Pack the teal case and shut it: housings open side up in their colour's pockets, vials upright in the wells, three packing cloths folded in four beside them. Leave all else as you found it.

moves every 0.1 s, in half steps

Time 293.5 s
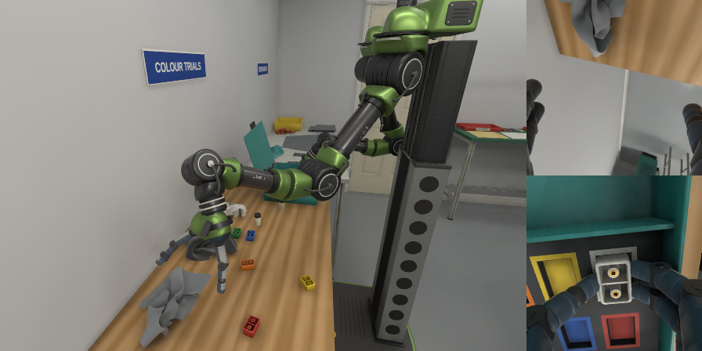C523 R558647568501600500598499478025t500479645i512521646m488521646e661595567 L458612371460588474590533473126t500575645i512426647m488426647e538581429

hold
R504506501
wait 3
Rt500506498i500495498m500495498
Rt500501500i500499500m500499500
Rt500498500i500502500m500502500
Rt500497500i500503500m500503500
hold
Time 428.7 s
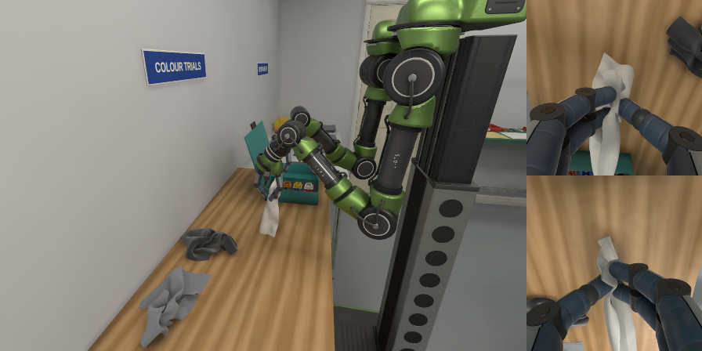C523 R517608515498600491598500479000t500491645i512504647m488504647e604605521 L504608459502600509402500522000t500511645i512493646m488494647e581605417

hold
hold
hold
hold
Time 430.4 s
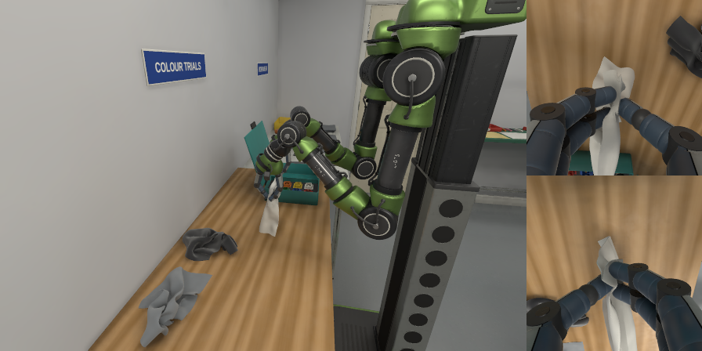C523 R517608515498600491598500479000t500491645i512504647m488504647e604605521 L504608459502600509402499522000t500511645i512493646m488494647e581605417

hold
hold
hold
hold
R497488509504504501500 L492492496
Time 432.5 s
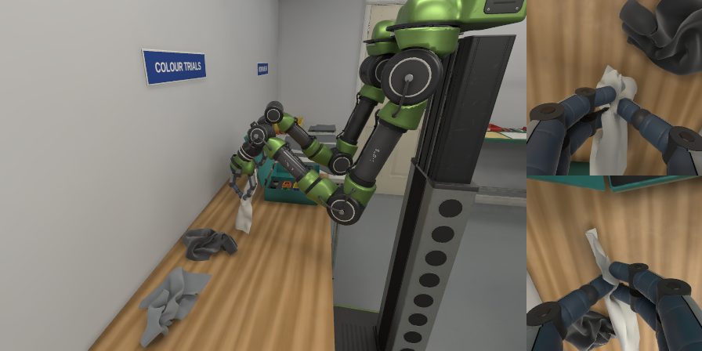C523 R494605526500600501596500471000t500491645i512504647m488504647e581600521 L482616473500600500402500522000t500511645i512493646m488494647e563601429

R530566501 L518562498
R534568502 L520560498
R538566501 L522558497
R539560498 L524552497
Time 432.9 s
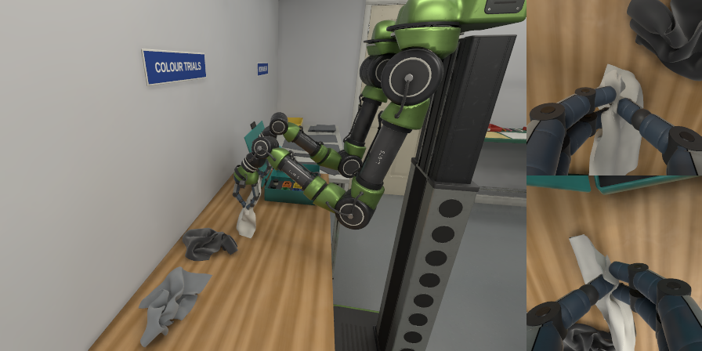C523 R499617526500600501596500471000t500491645i512504647m488504647e592603521 L485626473500600500402500522000t500511645i512493646m488494647e569603425

R539552498 L526546496
R541548497 L530540495
R545544496 L532538494
R548542493 L536536493
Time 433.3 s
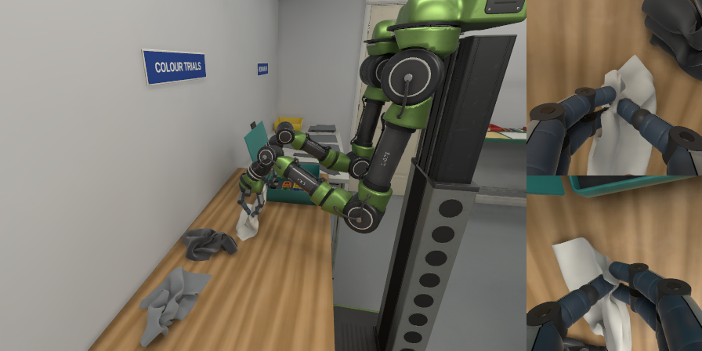C523 R505625525500600501596500471000t500491645i512504647m488504647e602605522 L488632473500600500402500522000t500511645i512493646m488494647e574604422

R552540492 L537534492
R554540491 L541532491
R556540491 L543530490
R558538490 L547528489
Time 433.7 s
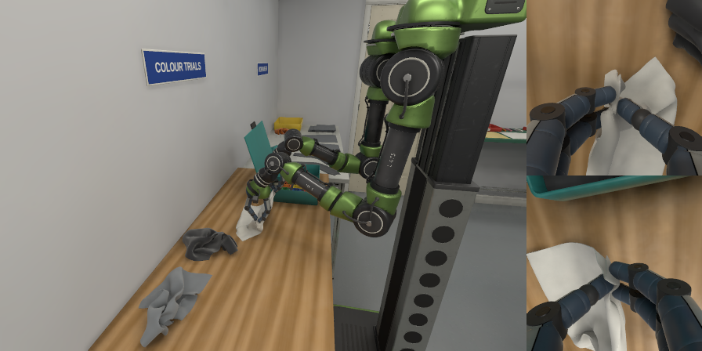C523 R514633523500600501596500471000t500491645i512504647m488504647e613605522 L496639472500600500402500522000t500511645i512493646m488494647e580605418

R560536489 L547528489
R560536489 L547526489
R560534489 L547526489
R558534490 L547524489500502500500
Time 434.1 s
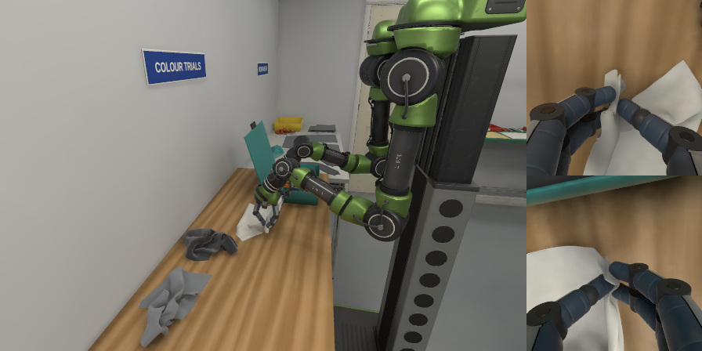C523 R524639521500600501596501471000t500491645i512504647m488504647e625604523 L503643471500600500402500522000t500511645i512493646m488494647e586605413

R558532490 L545524490500504500500
R558532490 L545524490500508500500
R558532490 L545524490498510501500
R560530489 L547522489500510500500
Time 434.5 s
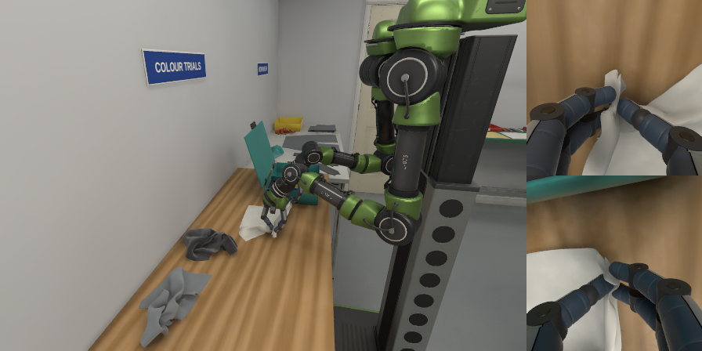C523 R533645519500600501596500471000t500491645i512504647m488504647e635602525 L511648469500600500403500526000t500511645i512493646m488494647e592605408

R560530491 L548522491500510500500
R560528491 L548520491500512500500
R560528491 L548520491500512500500
R562528489 L549520491500512500500
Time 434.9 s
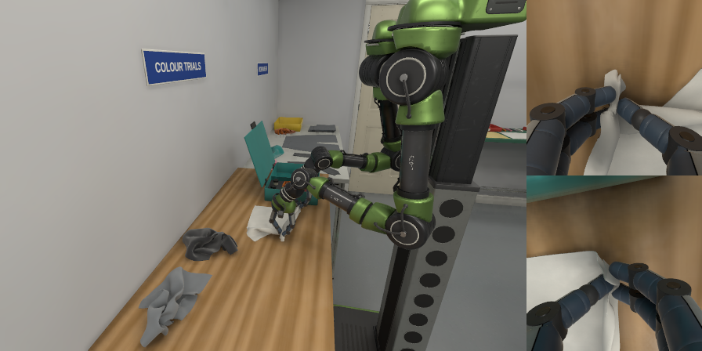C523 R543650518499600501596501471000t500491645i512504647m488504647e645598529 L519651468500600500405500532000t500511645i512493646m488494647e597604403

R562526489 L549518489500512500500
R554522491 L541514491500510500500
R542516495 L533512492500508500500
R527510498 L519506494
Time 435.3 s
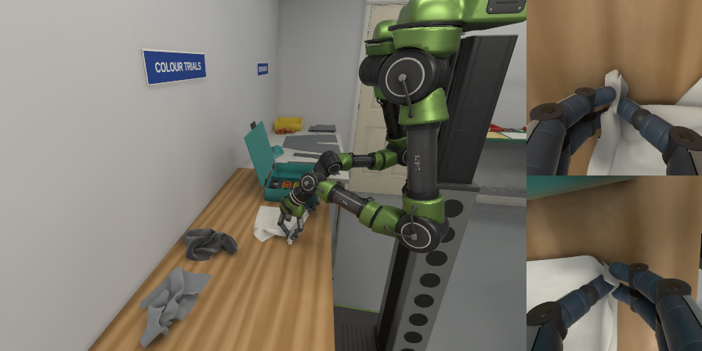C523 R552654516499600501596501471000t500491645i512504647m488504647e652595534 L526654467500600501407499538000t500511645i512493646m488494647e601602397

hold
R504502501
hold
L499500498
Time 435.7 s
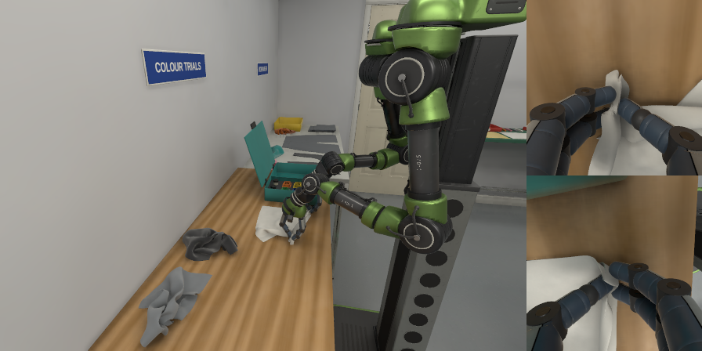C523 R553654516499600501596501471000t500491645i512504647m488504647e653594535 L527654467500600501408499539000t500511645i512493646m488494647e602602396

hold
Lt500482491i500511495m500514493
Lt500495496i500499498m500501497
Lt500511500i500486501m500485500
Lt500517501i500481501m500480500
Lt500520502i500481501m500479500
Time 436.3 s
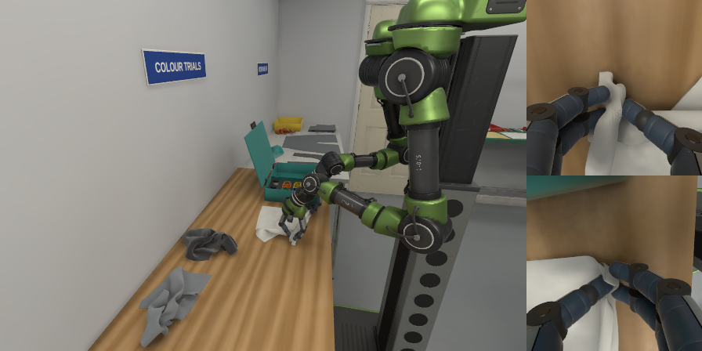C523 R553654516500600501596501471000t500491645i512504647m488503647e653594534 L527654466500600500408499539016t500517644i512484646m488485646e602602396

Lt500511501i500490500m500488500
Lt500503500m500496500
hold
hold
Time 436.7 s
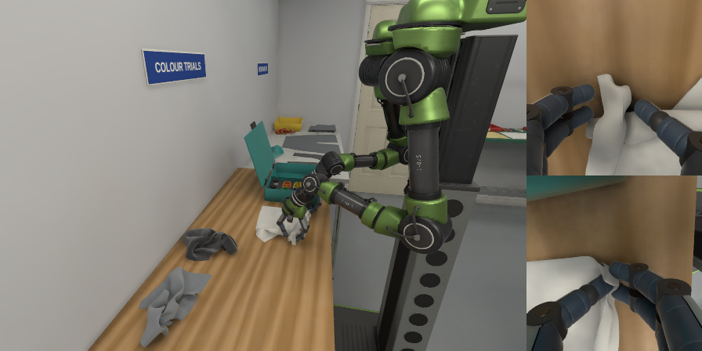C523 R553654516500600501596501471000t500491645i512504647m488503647e653594534 L527654466500600500408499539037t500528645i512474646m488473646e602602396

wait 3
L500500500
hold
hold
L502490499500498500500
L502478499500496500500
L503460497500494500500
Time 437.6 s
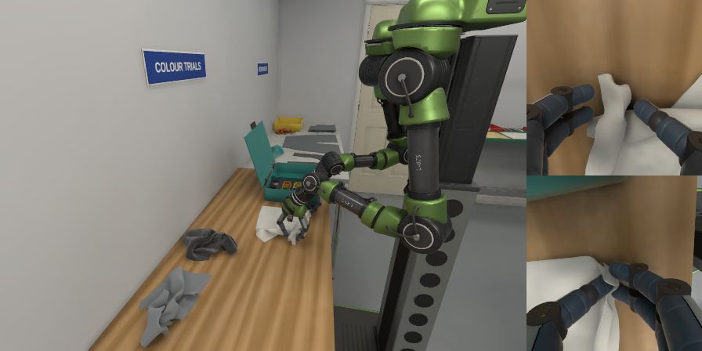C523 R553654516500600501596500471000t500491645i512504647m488503647e653594534 L527653467500600500407499538036t500527645i512474646m488474647e602602396

L503448495500492500500
L505440494498490501500
L505440494497490499500
L505448494497492499500
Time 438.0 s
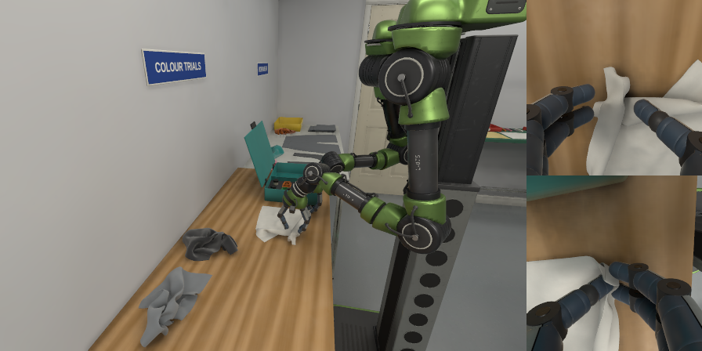C523 R553654516500600501596501471000t500491645i512504647m488503647e653594534 L527645466499600500406499534036t500527645i512474646m488474647e601602397

L503460495499494498500
L501476497
hold
hold
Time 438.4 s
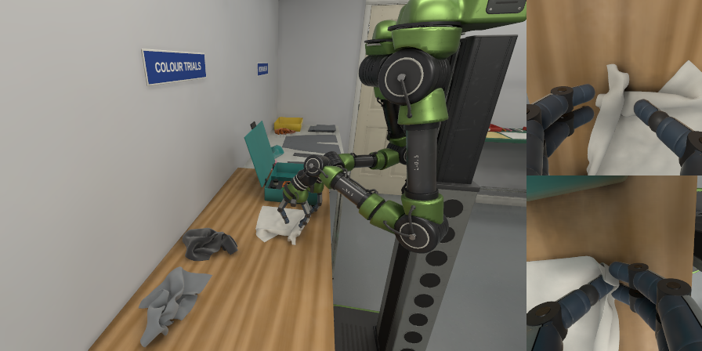C523 R553654516500600501596500471000t500491645i512504647m488503647e653594534 L528638465500600500405500530036t500527645i512474646m488474647e600602398

hold
L501506496t500498500i500502500m500502500
L501512491500498500500t500496499m500503499
L499524484500496500500t500498500m500502500
L498530480501494502500t500496499i500503499m500504499
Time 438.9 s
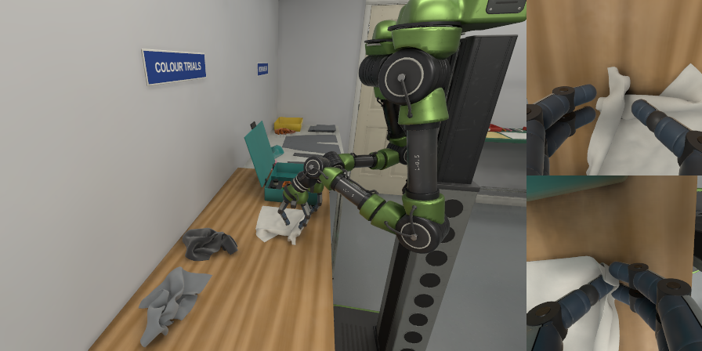C523 R553654516500600501596500471000t500491645i512504647m488503647e653594534 L528640464500600500404500529032t500525645i512475646m488476646e601602397

L497534478501494502500t500501500i500499500m500499500
L499536477501494502500i500500501m500500501
L500540481500496500500t500502501m500499501
L500540487500496500500
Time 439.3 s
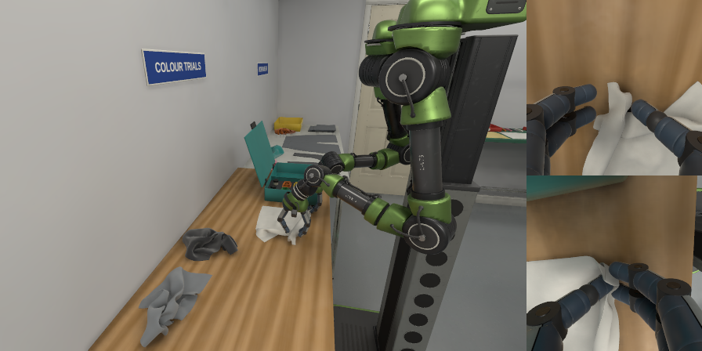C523 R553654516500600501596501471000t500491645i512504647m488503647e653594534 L527647460500600500403500526032t500525645i512475647m488476647e604601395

L500536494i500501500
L499528498
hold
hold
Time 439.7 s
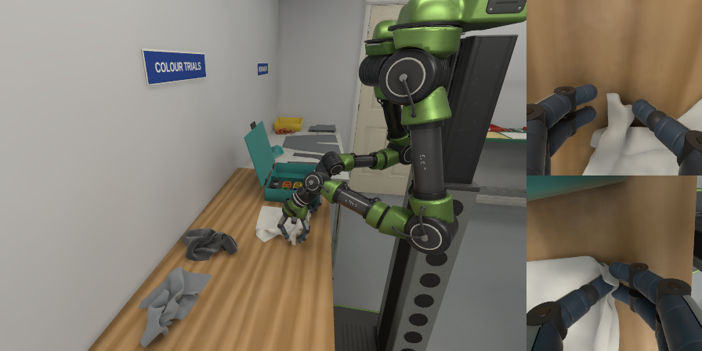C523 R553654516500600501596501471000t500491645i512504647m488503647e653594534 L527652460500600500403500525032t500526646i512476647m488476647e605601395

hold
L502500499
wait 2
L500504500
L501508502
L501512504
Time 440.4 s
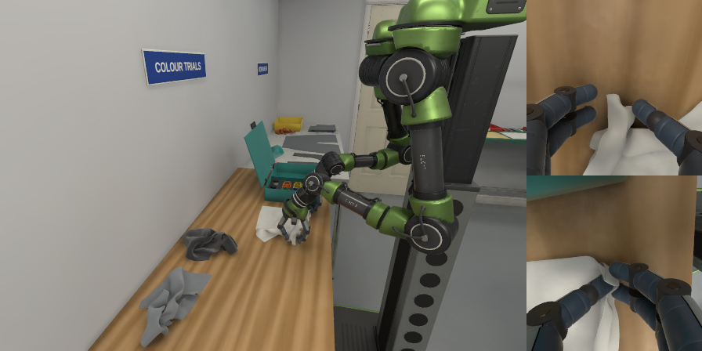C523 R553654516500600501596501471000t500491645i512504647m488503647e653594534 L527653460500600500403500525032t500526646i512476647m488476647e605601395

L502516506
L504518505
L503520503
L503518501
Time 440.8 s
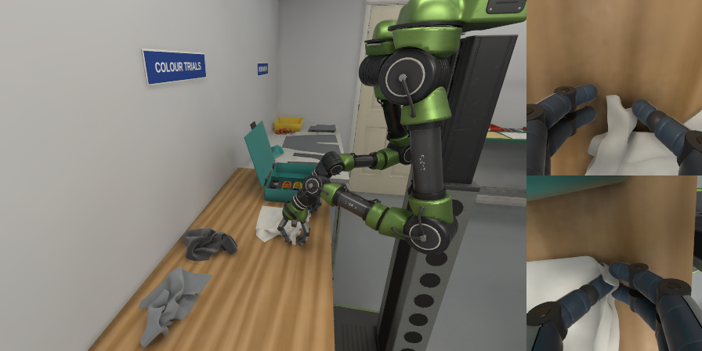C523 R553654516500600501596501471000t500491645i512504647m488503647e653594534 L527656461500600500403500525032t500526646i512476647m488476647e605601395

L500514500
hold
hold
hold
Lt500494500i500506500m500506500
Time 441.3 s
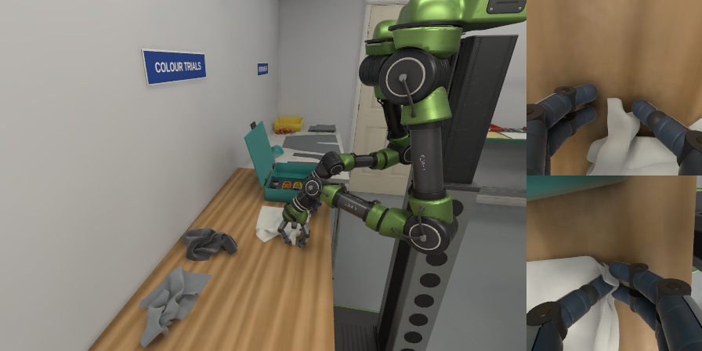C523 R554654516500600501596501471000t500491645i512504647m488503647e653594534 L527657461500600500403500525032t500525646i512476647m488476647e604601395

hold
hold
Lt500494500i500506500m500506500
Lt500494500i500506500m500506500
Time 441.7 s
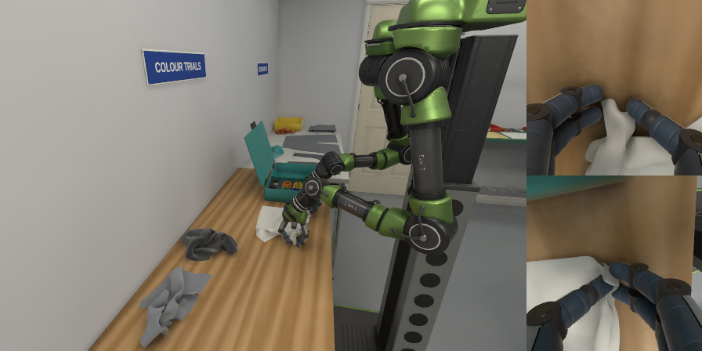C523 R553654516500600501596501471000t500491645i512504647m488503647e653594534 L527657461500600500403500525021t500520646i512482647m488481647e604601395

Lm500506500
Lt500494500i500506500m500506500
Lt500494500i500506500m500506500
Lt500494500i500506500m500506500
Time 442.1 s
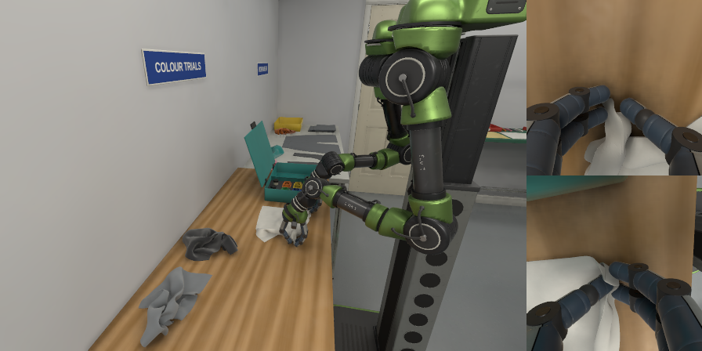C523 R553654516500600501596501471000t500491645i512504647m488503647e653594534 L527657461500600500403500525008t500513646i512488647m488488647e604601395

Lt500494500i500506500m500506500
Lt500494500i500506500m500506500
Lt500494500i500506500m500506500
L501504497t500494499i500506499m500507499
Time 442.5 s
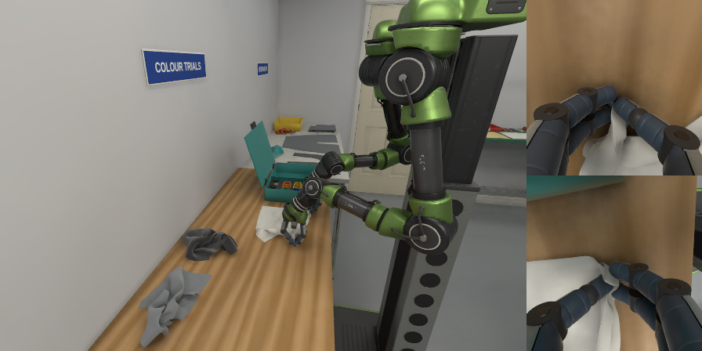C523 R553654516500600501596501471000t500491645i512504647m488503647e653594534 L527657461500600500403499525000t500508647i512494648m488492648e604601395

Lt500493499i500506499m500508499
Lt500489495i500508496m500510496
Lt500481490i500514493m500516492
Lt500475485i500518490m500521489
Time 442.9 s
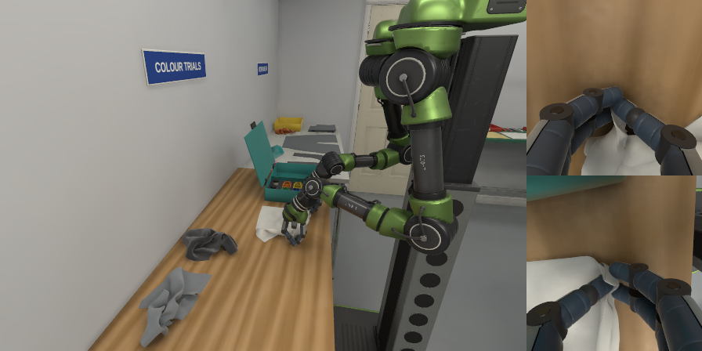C523 R554654516500600501596501471000t500491645i512504647m488503647e653594534 L527657461500600500403500525000t500506646i512500646m488493648e605601395

Lt500476486
hold
hold
Li500513493
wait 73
R496488499 L501488497
R490472501 L503470497
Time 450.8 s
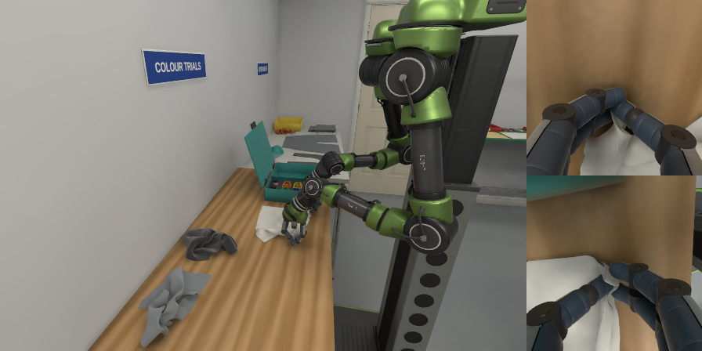C523 R553654516500600501596500471000t500491645i512504647m488503647e653594534 L527656461500600500403500525000t500505646i512502645m488493648e605601395

R480450504 L505444496500498500500
R472436505 L505424496
R466426507 L504414499500498500500
R464424507 L502412499500498500500
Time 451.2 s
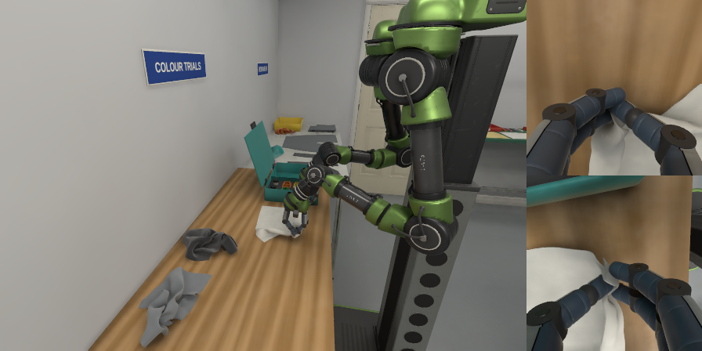C523 R548643517500600501596501470000t500491645i512504647m488503647e650596532 L528644460500600500403500524000t500505646i512502645m488493648e605601394

R461424508 L498412501
R459424509 L494414502
R457424510 L488416502
R457424510 L482418504
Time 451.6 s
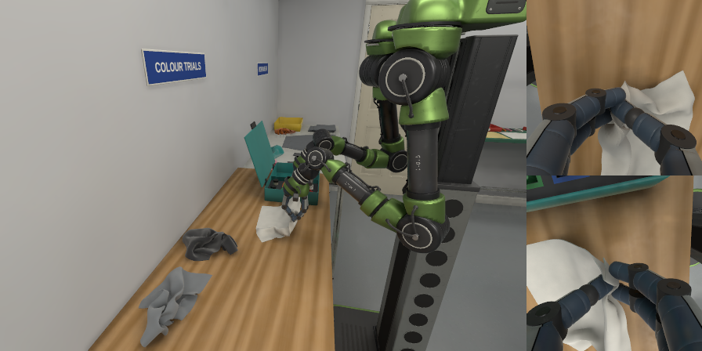C523 R541630519500600501596501470000t500491645i512504647m488503647e641600527 L527629461500600500403499524000t500505646i512502645m488493648e602602398

R455426510 L474418504500498500500
R453426511 L468420506
R451426511 L461420508
R449426510 L455422510
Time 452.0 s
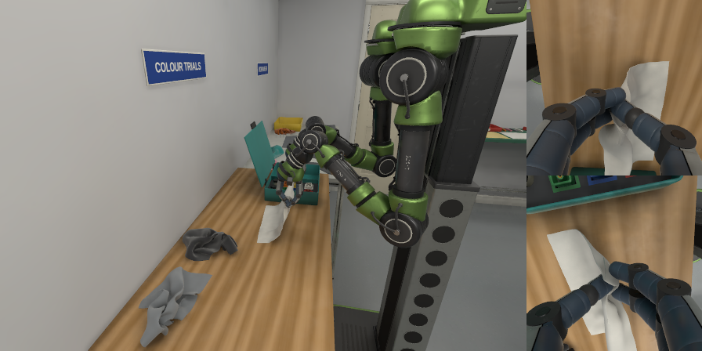C523 R534619520500600501596501471000t500491645i512504647m488503647e627604524 L522617462500600501403499523000t500505646i512502645m488493648e594604406

R447426511 L449422512
R447426511 L445424513
R445426511 L441424513
R445430513 L439428513498498501500
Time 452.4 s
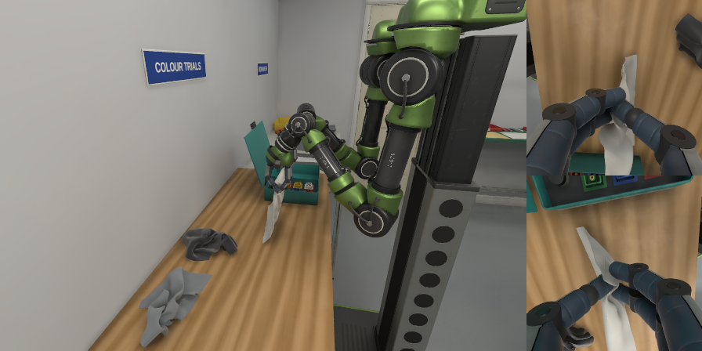C523 R523605522500600501596500470000t500491645i512504647m488503647e608605522 L511602464500600500403500523000t500505645i512502645m488493648e580605419

R451440511 L445438511
R463452508 L457452510
R478470505 L475472506
L490486503500500500500
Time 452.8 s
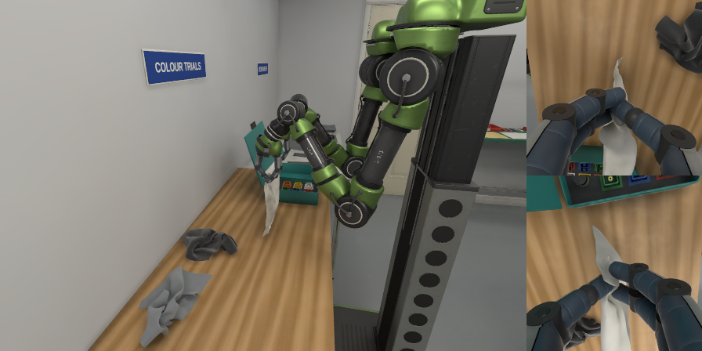C523 R517598524500600501596500471000t500491645i512504647m488503647e594604521 L504595466500600500402500522000t500505645i512502645m488493648e568603427

hold
hold
hold
hold
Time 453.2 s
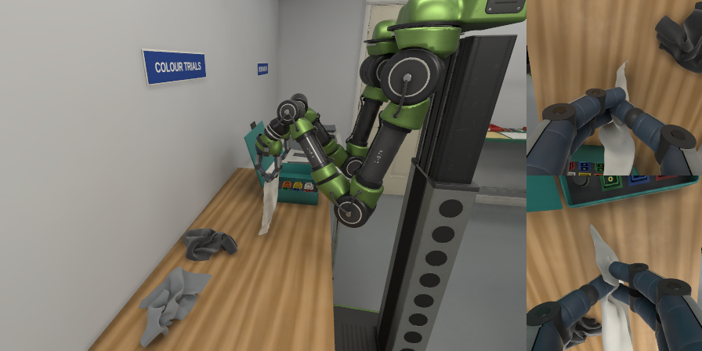C523 R517597524500600501596500471000t500491645i512504647m488503647e593604521 L504595466500600500402500522000t500505645i512502645m488493648e568602427

hold
hold
hold
hold
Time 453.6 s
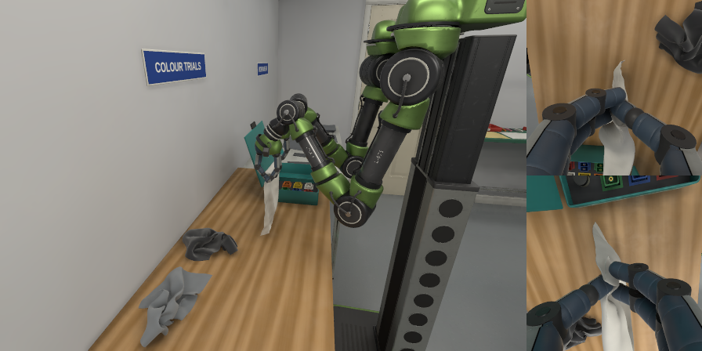C523 R517597524500600501596500470000t500491645i512504647m488503647e593604521 L504595466500600500402500522000t500505645i512502645m488493648e568602427

hold
hold
hold
hold
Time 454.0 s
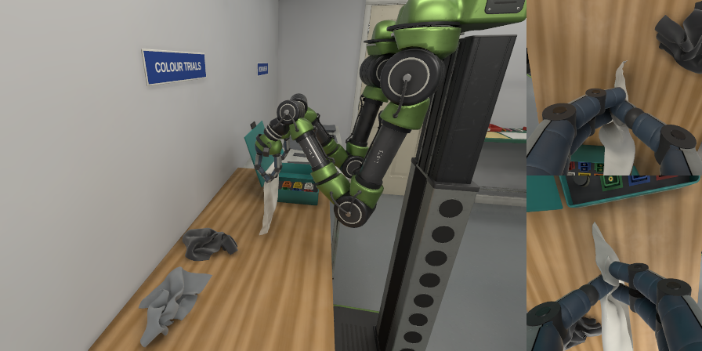C523 R517597524500600501596500470000t500491645i512504647m488503647e593604521 L504595466500600500402500522000t500505645i512502645m488493648e568602427

hold
hold
hold
hold
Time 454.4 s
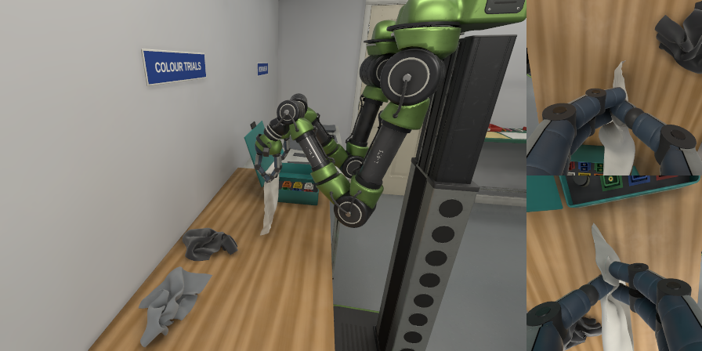C523 R517597524500600501596500470000t500491645i512504647m488503647e593604521 L504595466500600500402500522000t500505645i512502645m488493648e568602427

hold
hold
hold
hold
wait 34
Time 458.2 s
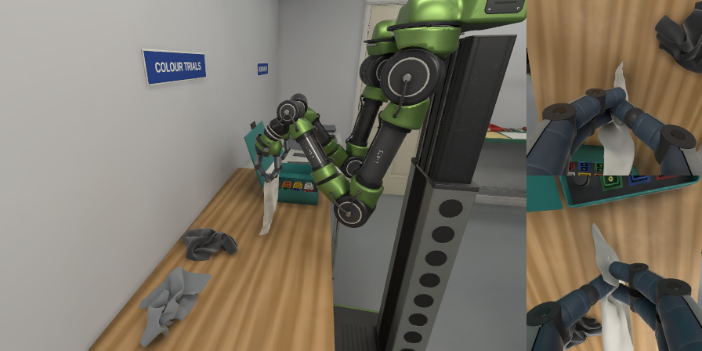C523 R517597524500600501596500470000t500491645i512504647m488503647e593604521 L504595466500600500402500522000t500505645i512502645m488493648e568602427

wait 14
R502500499
Re504494501 L502500499e505494496
Re513486500 Le510488491
Re521478502 Le519480486
Re530470501 Le524472482
